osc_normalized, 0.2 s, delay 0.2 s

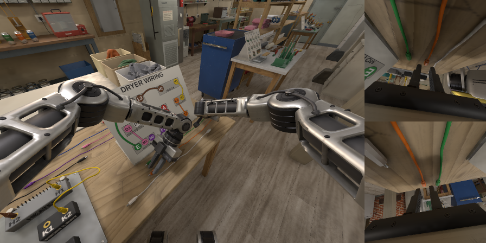R 640 -182 832, 57 -48 -67, 65 76 0, 22. L 330 113 831, -53 53 -66, -71 -71 0, 21. Base. Head 0 45. Camera 121 0 1297, 71 0 -71, 0 -100 0

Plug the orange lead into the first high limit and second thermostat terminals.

[0.001, 0.002, -0.021, 0.000, 0.000, 0.000, 0.61, 0.000, -0.001, -0.017, 0.000, 0.000, 0.000, 0.62, 0.000, 0.000, 0.000, 0.000, 0.000]
